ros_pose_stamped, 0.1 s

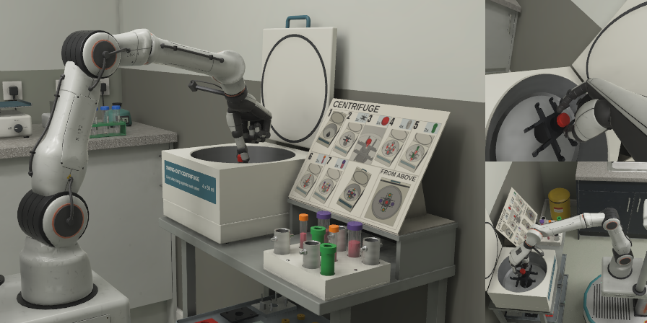R 678 193 200, 0 0 -100, 88 48 0, 8, tips 1 47 176, 42 88 178, 10 63 99, -14 58 88, -31 58 80. Base. Camera -341 -1316 531, 55 81 -19, 83 -56 0
pose: {position: {x: 0.6783, y: 0.1927, z: 0.2005}, orientation: {x: 0.510, y: 0.860, z: 0.000, w: 0.000}}
gripper: {position: 0.0077}
thumb: {thumb_x: 0.0006, thumb_y: 0.0465, thumb_z: 0.1762}
index: {index_x: 0.0416, index_y: 0.0877, index_z: 0.1784}
middle: {middle_x: 0.0097, middle_y: 0.0634, middle_z: 0.0989}
ring: {ring_x: -0.0142, ring_y: 0.0585, ring_z: 0.0882}
little: {little_x: -0.0310, little_y: 0.0577, little_z: 0.0796}
base: {forward: 0.0000, left: 0.0000, turn_left: 0.000}

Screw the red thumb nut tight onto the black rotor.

pose: {position: {x: 0.6783, y: 0.1926, z: 0.2005}, orientation: {x: 0.511, y: 0.860, z: 0.000, w: 0.001}}
gripper: {position: 0.0006}
thumb: {thumb_x: 0.0051, thumb_y: 0.0560, thumb_z: 0.1757}
index: {index_x: 0.0381, index_y: 0.0793, index_z: 0.1769}
middle: {middle_x: 0.0097, middle_y: 0.0633, middle_z: 0.0985}
ring: {ring_x: -0.0142, ring_y: 0.0585, ring_z: 0.0884}
little: {little_x: -0.0303, little_y: 0.0578, little_z: 0.0792}
base: {forward: -0.0001, left: 0.0000, turn_left: 0.000}
